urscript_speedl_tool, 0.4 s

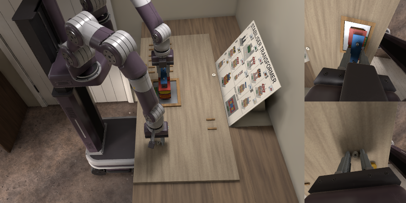R -59 979 552, 0 100 0, -100 0 0, 30. L -21 850 838, 0 100 -1, -100 0 1, 29. Base. Camera 1007, -7 78 62, 100 9 0

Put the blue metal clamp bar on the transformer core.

speedl(in_tool([-0.001, 0.002, 0.000, 0.00, 0.00, 0.00]), a=5) # right
rq_move(237) # right
speedl(in_tool([0.000, -0.002, 0.001, 0.00, 0.01, 0.00]), a=5) # left
rq_move(135) # left
set_base([0.000, 0.000, 0.000])
